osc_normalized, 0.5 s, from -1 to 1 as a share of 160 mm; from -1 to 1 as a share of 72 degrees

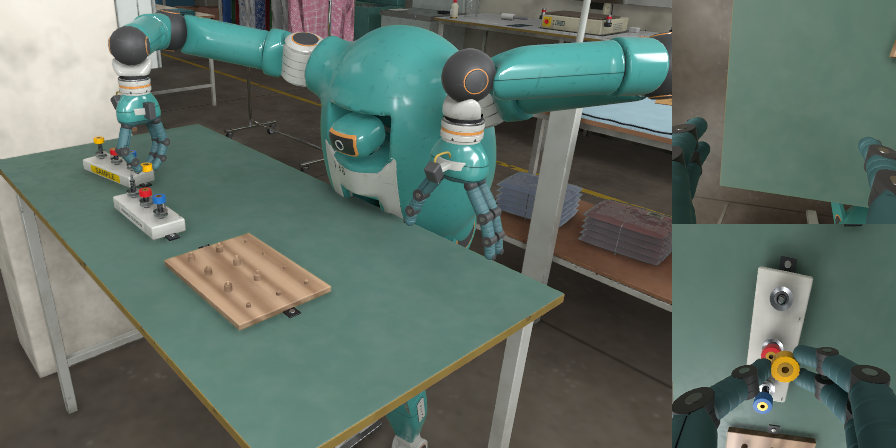R 482 -284 117, 0 0 -100, -100 -10 0, 17, tips 0 -18 145, 12 16 146, -12 15 146. L 352 361 139, 0 0 -100, 0 -100 0, 126, tips 0 75 145, 12 -74 147, -12 -74 147. Camera 1068 763 531, -67 -60 -43, -67 74 2

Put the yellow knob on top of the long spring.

[0.032, -0.305, -0.086, -0.002, 0.002, 0.200, 0.97, 0.000, 0.000, 0.000, 0.000, 0.000, 0.000, 0.000, 0.000, 0.000, 0.000, 0.000, 0.000, 0.000, 0.000, 0.000, -1.00, 0.000, 0.000, 0.000, 0.000, 0.000, 0.000, 0.000, 0.000, 0.000]
